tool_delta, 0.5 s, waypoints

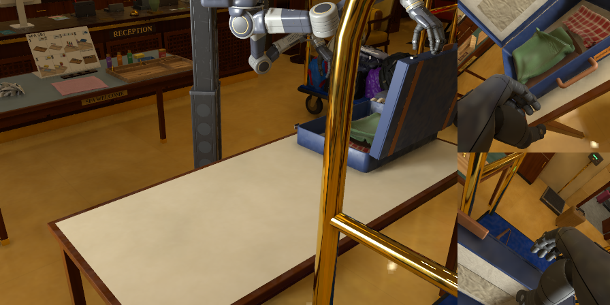R 670 385 1603, -1 100 2, 66 2 -75, 63, tips 15 8 124, 21 86 126, 4 86 125, -12 87 121, -27 89 109. L 458 654 2229, 0 100 0, -66 0 75, 22, tips 15 -28 125, 21 -65 126, 4 -65 126, -12 -66 122, -28 -68 109. Base. Camera 866, -1 43 90, 100 2 0

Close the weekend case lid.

R500502513500500500501t500500500i500500500m500500500r500500500 L500500500500500500501t500500500i500500500m500499500r500500500l500500500 B500500500
